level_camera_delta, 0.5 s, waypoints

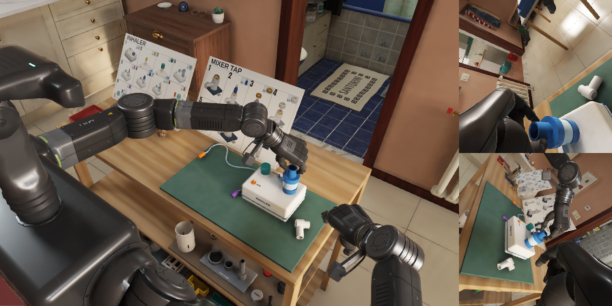R 247 689 484, 12 94 32, -43 -24 87, 46, tips 15 5 125, 15 89 126, 7 43 74, -10 40 66, -22 39 60. L 180 714 731, 16 93 32, -91 1 41, 13, tips 14 -27 124, 15 -65 125, 7 -45 63, -10 -43 55, -22 -42 51. Base. Camera 883, 0 66 75, 100 1 0

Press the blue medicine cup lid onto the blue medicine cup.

R476562576488530514510t500493500i500507500m500500499r500500500l500500500 L500503501500500500511t501509500i500490500m500501504r500501504l500501503 B500500500
